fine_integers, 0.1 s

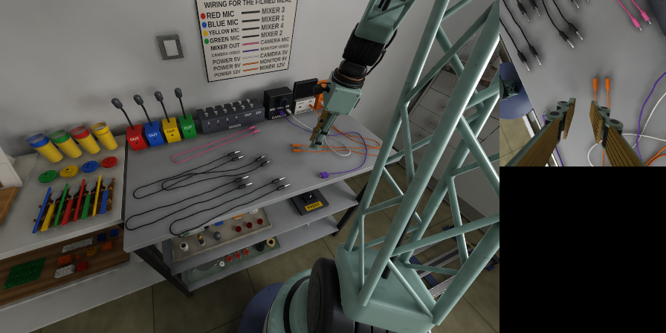R 516 -283 104, 9 10 -99, 83 -56 2, 33. Base. Head -22 47. Camera 54 180 607, 63 -25 -74, -37 -93 0
51648,-28341,10360,-27237,-14524,-1992,3285,0,0,0,-3817,8284

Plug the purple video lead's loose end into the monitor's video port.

47767,-28077,10360,-25990,-16589,-1442,3285,-3,0,5,-3819,8285
